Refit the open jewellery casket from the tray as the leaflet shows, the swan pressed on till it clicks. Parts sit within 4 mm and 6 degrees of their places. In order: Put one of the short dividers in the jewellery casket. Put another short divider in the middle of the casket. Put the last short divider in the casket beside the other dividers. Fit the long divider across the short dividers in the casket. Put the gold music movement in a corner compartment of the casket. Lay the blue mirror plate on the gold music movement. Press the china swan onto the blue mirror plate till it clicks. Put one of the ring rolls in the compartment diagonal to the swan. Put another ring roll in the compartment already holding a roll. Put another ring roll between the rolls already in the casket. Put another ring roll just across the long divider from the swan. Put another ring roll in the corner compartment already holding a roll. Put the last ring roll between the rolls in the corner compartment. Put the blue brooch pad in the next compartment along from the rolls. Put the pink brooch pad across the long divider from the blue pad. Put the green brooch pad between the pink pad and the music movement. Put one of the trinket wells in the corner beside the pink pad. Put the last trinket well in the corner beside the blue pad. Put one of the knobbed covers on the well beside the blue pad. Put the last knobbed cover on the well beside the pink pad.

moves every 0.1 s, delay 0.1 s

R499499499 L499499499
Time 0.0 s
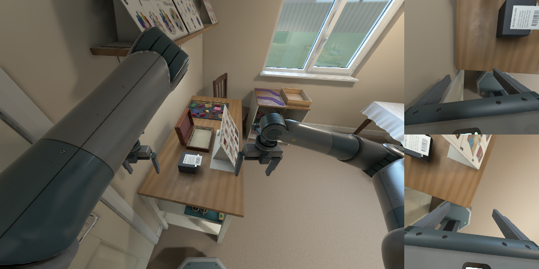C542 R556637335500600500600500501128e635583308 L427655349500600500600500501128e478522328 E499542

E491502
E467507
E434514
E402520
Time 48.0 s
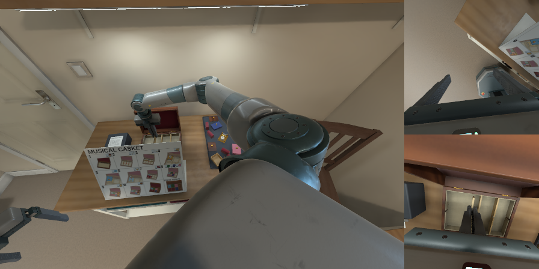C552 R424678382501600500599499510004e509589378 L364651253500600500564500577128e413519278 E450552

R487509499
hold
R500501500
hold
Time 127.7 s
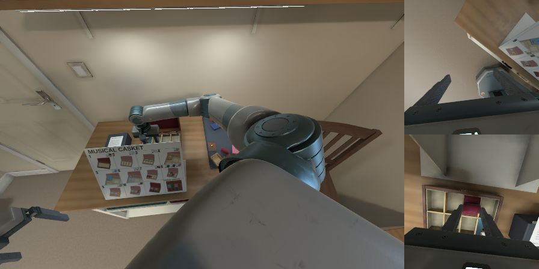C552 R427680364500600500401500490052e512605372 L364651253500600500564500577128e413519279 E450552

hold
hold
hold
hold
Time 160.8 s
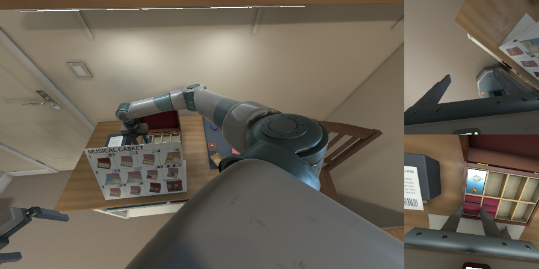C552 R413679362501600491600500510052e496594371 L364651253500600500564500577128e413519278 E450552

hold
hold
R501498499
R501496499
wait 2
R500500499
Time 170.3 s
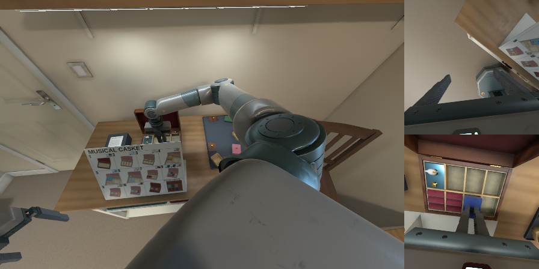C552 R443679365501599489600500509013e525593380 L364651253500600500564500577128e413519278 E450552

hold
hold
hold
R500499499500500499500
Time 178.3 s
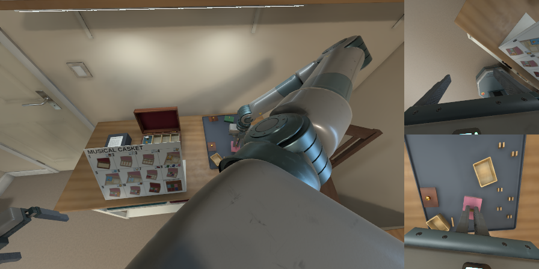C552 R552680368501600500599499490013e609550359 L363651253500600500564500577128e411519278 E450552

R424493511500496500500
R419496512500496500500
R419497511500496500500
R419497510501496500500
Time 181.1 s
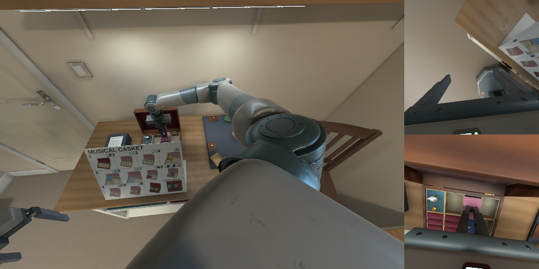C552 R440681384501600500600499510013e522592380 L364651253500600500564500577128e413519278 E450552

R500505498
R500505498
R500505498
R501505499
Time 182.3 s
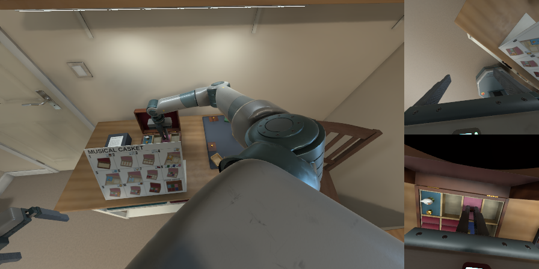C552 R441688384501600500600499510013e521595378 L364651253500600500564500577128e413519278 E450552

hold
R500499498500500500510
R500499498500500500506
hold
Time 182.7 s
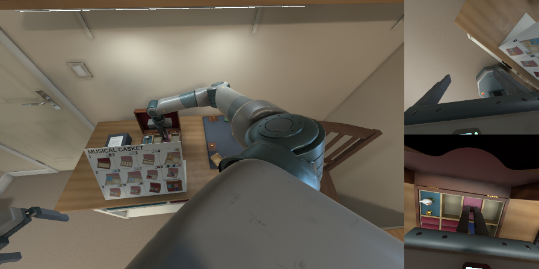C552 R440688384501600500600499510021e521595378 L364651253500600500564500577128e413519278 E450552

hold
R500497499
R501488499
R502477499500501500500
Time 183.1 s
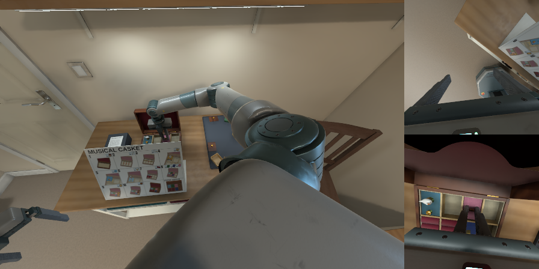C552 R441687384501600500600499510019e521595378 L364651253500600500564500577128e413519278 E450552

R511470499500508501500
R524471498500515500500
R547479497500522500500
R565488496500525500500
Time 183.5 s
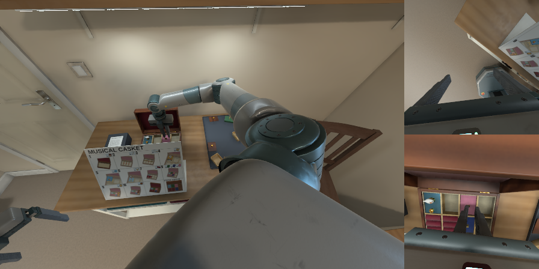C552 R445679384500600500600500499019e527592380 L364651253500600500564500577128e413519278 E450552

R579496496500528500500
R583499496500530500500
R584500497499532500500
R584500500499533500500e571477491
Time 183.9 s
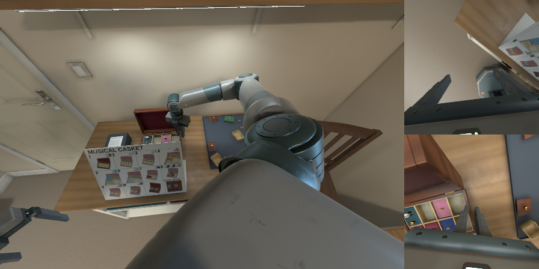C552 R471678383500600501594500466019e550588381 L364651253500600500564500577128e412519278 E450552

R583500506499534500500e568472488
R582501513500534499503
R579500522500534499500
R576500531500535500500
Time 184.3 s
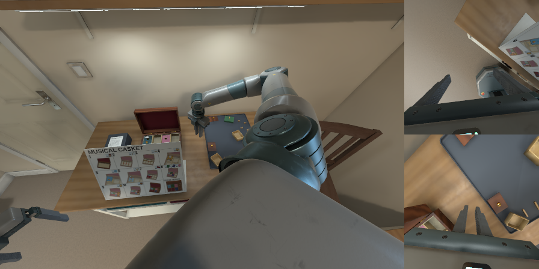C552 R499678387500600500573500432022e575579378 L364651253500600500564500577128e412519278 E450552

R572500540500535500500
R568500548500534500500
R562500554500533500500
R558500559500533500500
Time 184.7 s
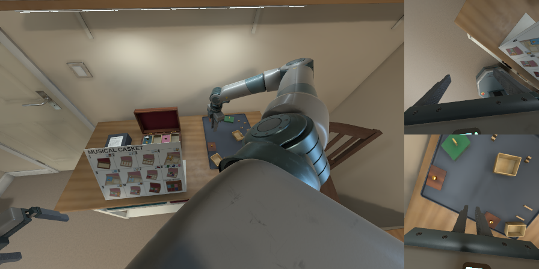C552 R523679401500600500539500408022e590569372 L363651253500600500564500577128e412519278 E450552

R556500561500532500500
R555500562501530500503
R551502558501528500500
R545505551501525499500
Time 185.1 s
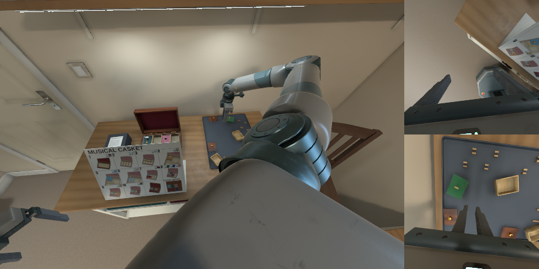C552 R545680425499600499499499400025e593567370 L363652253500600500564500577128e411519278 E450552

R531509535501521499500
R518511520501516499500
hold
R502504501
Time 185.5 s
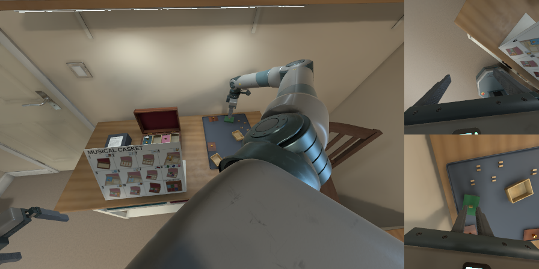C552 R553683434500600499478499402025e590570371 L363651253500600500564500577128e411519278 E450552

R500500498501501500500
hold
hold
hold
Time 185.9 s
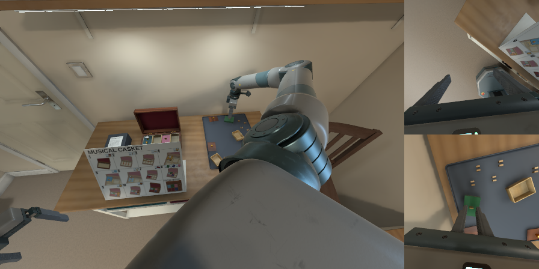C552 R553684434500600500476499403025e590571372 L363652253500600500564500577128e411519278 E450552

R500505499
R500511499501500499500
R500514499
R500513499
R500508500
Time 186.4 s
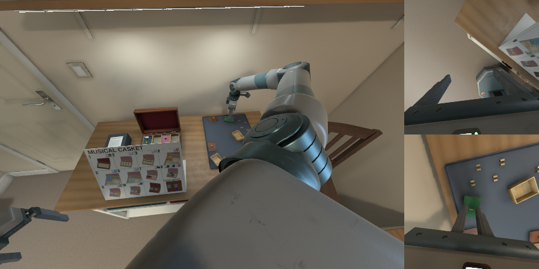C552 R553688434500600500476500403025e588573372 L363652253500600500564500577128e411519278 E450552

R500504499
hold
hold
R500499499500500500475
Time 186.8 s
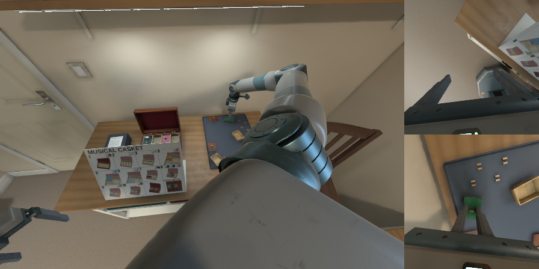C552 R553690435501600500477500403025e588574372 L363652253500600500564500577128e411519278 E450552

hold
hold
hold
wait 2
R500488498
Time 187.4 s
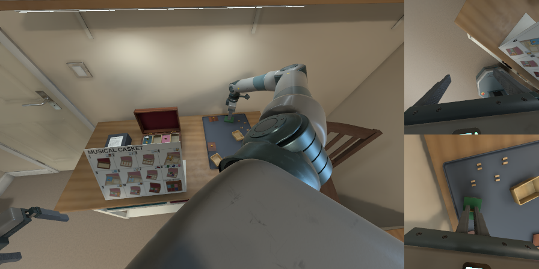C552 R553690435501600500477500403013e587574372 L363652253500600500564500577128e411519278 E450552

R498477497501498500500
R490466490500490500500
R478464480500481500500
R461472466499475500500
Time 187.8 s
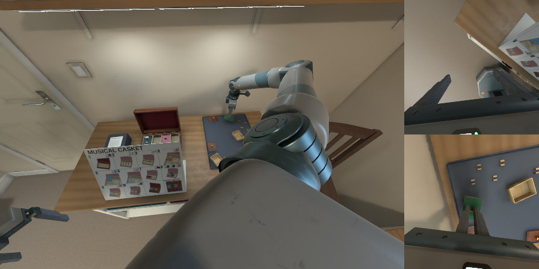C552 R551682433500600501483501402013e590570371 L363651253500600500564500577128e411519278 E450552

R447483456499473500500
R438492449499472500500
R436496447499471500500e487506507
R436498446499471501500
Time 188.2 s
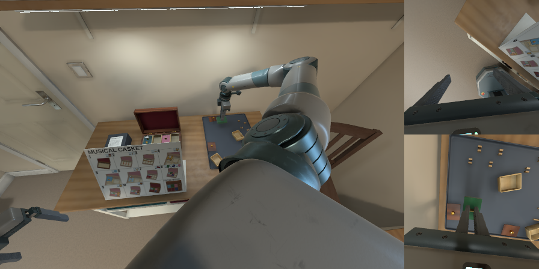C552 R534677419501600501515500401013e592567371 L363652253500600500564500577128e411519278 E450552

R435498446499471501500
R436498446500471500500
R436498446500470500500
R435498447500471500500
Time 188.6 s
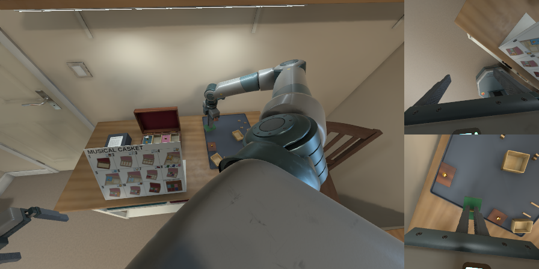C552 R509676399501600501552500415013e582573375 L363651253500600500564500577128e412519278 E450552

R434498448499471500500
R431498452499471500500
R429498457500470500500e440527512
R425498465500470501500e433524511
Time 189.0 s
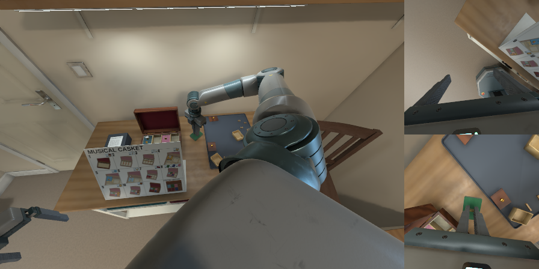C552 R488676384500600500575500434013e571580378 L364651253500600500564500577128e412519278 E450552

R422498474500470501500
R420497486500470500500
R419498495500470500500
R418497506500472501500
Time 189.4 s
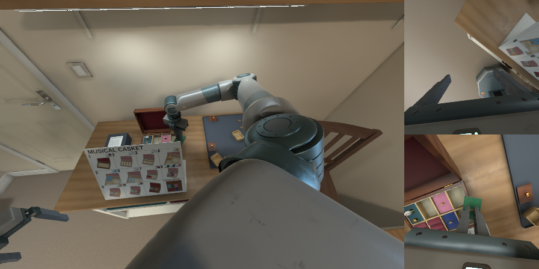C552 R462676376500600500594500465013e548588382 L364651253500600500564500577128e412519278 E450552

R419498512501475501500
R425500515501478501500
R434503514501480501500
R454508511501483501500
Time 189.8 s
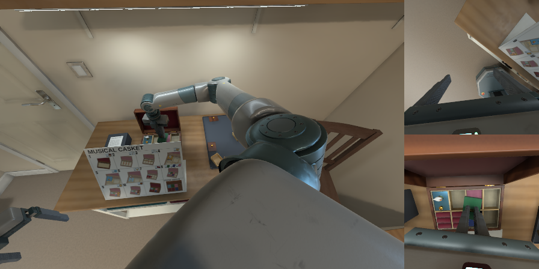C552 R435676380501600499600499494013e521591380 L364651253500600500564500577128e413519278 E450552

R473510507501487501500
R489509503
R497504501501497501500
R500501499
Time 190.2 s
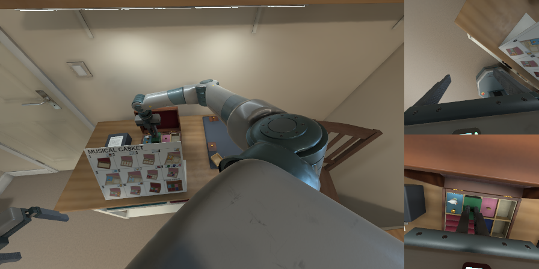C552 R426679383500600500600500509013e509592377 L364651253500600500564500577128e413519278 E450552

hold
hold
hold
hold
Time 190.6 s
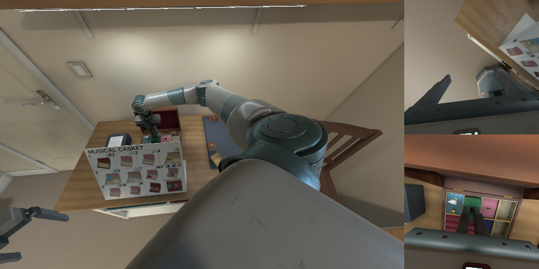C552 R425680383500600500600500509013e509592377 L364651253500600500564500577128e413519278 E450552

R501499499500499499500
hold
R501500499
R500501499
R500503498
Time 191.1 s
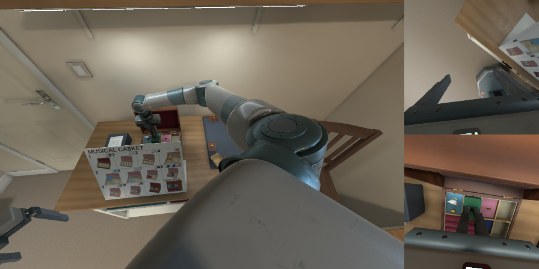C552 R426680383500600500600500510013e508592377 L364651253500600500564500577128e413519278 E450552

R500504498
R501505498
R501505499
R500505499
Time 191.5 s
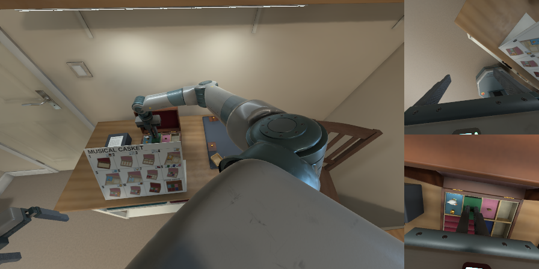C552 R426682383501600500600499510013e508593376 L364651253500600500564500577128e413519278 E450552

R500505499
R500505499
R501505499
R501505499
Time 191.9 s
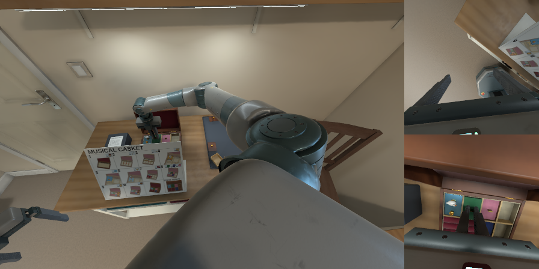C552 R426684383501600500600499510013e508594376 L364651253500600500564500577128e413519278 E450552

R500505498
R500505498
R500505498
R500505499
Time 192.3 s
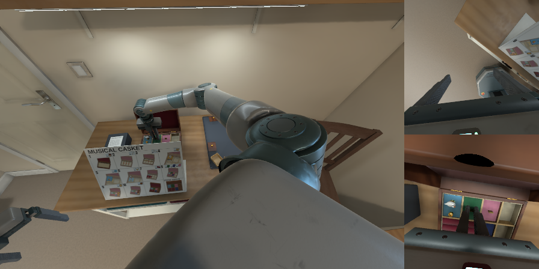C552 R426686383501600500600499510013e507595375 L364651253500600500564500577128e413519278 E450552

R500504499
hold
hold
hold
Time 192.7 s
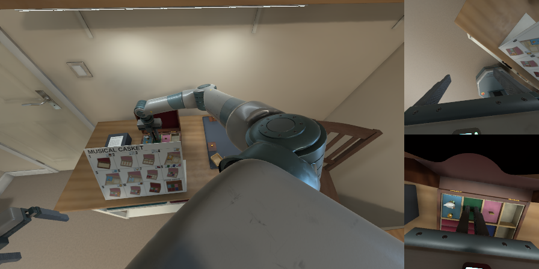C552 R426688383501600500600499510013e507596375 L364651253500600500564500577128e413519278 E450552

R501499498499500500510
R501499498499500500506
R501497499
R500488499
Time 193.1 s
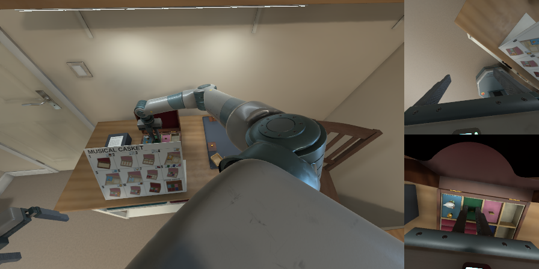C552 R426688383500600499600500510019e507596375 L364651253500600500564500577128e413519278 E450552

R501478499
R505469499501499500500
R514466500501498500500
R535473502500497500500
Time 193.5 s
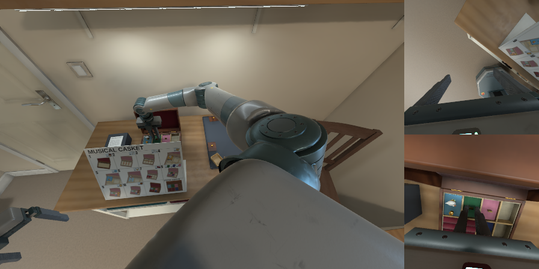C552 R426682383500600499599500510019e509593376 L364651253500600500564500577128e413519278 E450552

R556484503500497500500
R573494504499496500500
R579499504499495500500
R581500505499495500500
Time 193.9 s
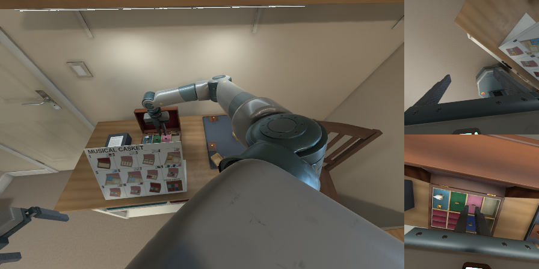C552 R442676384500600500599500514019e525589381 L364651253500600500564500577128e413519278 E450552

R580501504500495499500
R580501505500495499500
R580502504500494499500
R580501505500495500500
